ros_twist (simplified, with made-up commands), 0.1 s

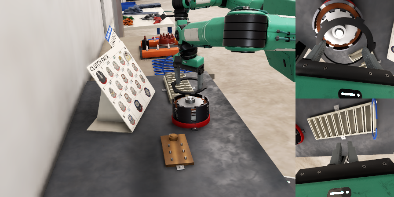R 478 -350 1070, 7 22 -97, -3 -97 -23, 16. L 506 38 1007, -2 -14 -99, 74 -67 8, 90. Camera 699 1196 1450, -2 -92 -39, -100 5 -7

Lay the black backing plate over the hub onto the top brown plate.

right_twist: {linear: {x: 0.001, y: -0.198, z: -0.066}, angular: {x: -0.52, y: 0.18, z: 0.06}}
right_gripper: {position: 0.016}
left_twist: {linear: {x: 0.001, y: 0.057, z: -0.078}, angular: {x: 0.34, y: -0.06, z: -0.10}}
left_gripper: {position: 0.093}
